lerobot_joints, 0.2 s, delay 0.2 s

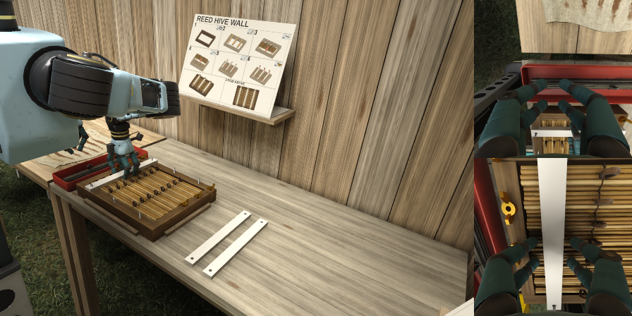R joints 73 -11 -110 69 -101 69 -6, 376 122 60, 0 0 -100, 2 -100 0, 46, tips 19 -30 131, 19 32 131, -19 30 131, -19 -30 131. L joints 67 87 -98 137 -115 70 55, 295 299 125, 0 0 -100, 100 2 0, 16, tips 19 16 131, 19 -16 131, -19 -16 131, -19 16 131. Torso joints 814. Base. Camera -219 -768 633, 74 50 -44, 59 -81 7
{"right_j1.pos": 72.9, "right_j2.pos": -11.0, "right_j3.pos": -109.8, "right_j4.pos": 68.6, "right_j5.pos": -100.6, "right_j6.pos": 69.1, "right_j7.pos": -6.4, "right_grip.pos": 41, "right_thumb_x.pos": 18.5, "right_thumb_y.pos": -29.9, "right_thumb_z.pos": 130.8, "right_index_x.pos": 18.6, "right_index_y.pos": 32.3, "right_index_z.pos": 131.0, "right_middle_x.pos": -18.6, "right_middle_y.pos": 29.7, "right_middle_z.pos": 130.9, "right_ring_x.pos": -18.6, "right_ring_y.pos": -30.0, "right_ring_z.pos": 130.7, "left_j1.pos": 67.1, "left_j2.pos": 87.3, "left_j3.pos": -98.4, "left_j4.pos": 136.5, "left_j5.pos": -114.5, "left_j6.pos": 70.2, "left_j7.pos": 54.9, "left_grip.pos": 15, "left_thumb_x.pos": 18.7, "left_thumb_y.pos": 16.4, "left_thumb_z.pos": 131.1, "left_index_x.pos": 18.6, "left_index_y.pos": -16.1, "left_index_z.pos": 131.1, "left_middle_x.pos": -18.6, "left_middle_y.pos": -16.1, "left_middle_z.pos": 131.3, "left_ring_x.pos": -18.6, "left_ring_y.pos": 16.2, "left_ring_z.pos": 130.9, "t1.pos": 813.5, "forward.pos": 0.0, "left.pos": 0.0, "turn_left.pos": 0.0}

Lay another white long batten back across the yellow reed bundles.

{"right_j1.pos": 78.6, "right_j2.pos": -0.7, "right_j3.pos": -108.3, "right_j4.pos": 83.8, "right_j5.pos": -100.1, "right_j6.pos": 71.0, "right_j7.pos": -3.0, "right_grip.pos": 39, "right_thumb_x.pos": 18.5, "right_thumb_y.pos": -30.8, "right_thumb_z.pos": 130.7, "right_index_x.pos": 18.6, "right_index_y.pos": 30.0, "right_index_z.pos": 130.9, "right_middle_x.pos": -18.6, "right_middle_y.pos": 30.0, "right_middle_z.pos": 130.9, "right_ring_x.pos": -18.6, "right_ring_y.pos": -29.2, "right_ring_z.pos": 130.7, "left_j1.pos": 67.1, "left_j2.pos": 87.2, "left_j3.pos": -98.3, "left_j4.pos": 136.6, "left_j5.pos": -114.5, "left_j6.pos": 70.3, "left_j7.pos": 55.0, "left_grip.pos": 15, "left_thumb_x.pos": 18.7, "left_thumb_y.pos": 16.2, "left_thumb_z.pos": 131.1, "left_index_x.pos": 18.6, "left_index_y.pos": -16.8, "left_index_z.pos": 131.2, "left_middle_x.pos": -18.6, "left_middle_y.pos": -16.4, "left_middle_z.pos": 131.5, "left_ring_x.pos": -18.6, "left_ring_y.pos": 16.3, "left_ring_z.pos": 130.8, "t1.pos": 813.5, "forward.pos": 0.1, "left.pos": 0.1, "turn_left.pos": 0.0}
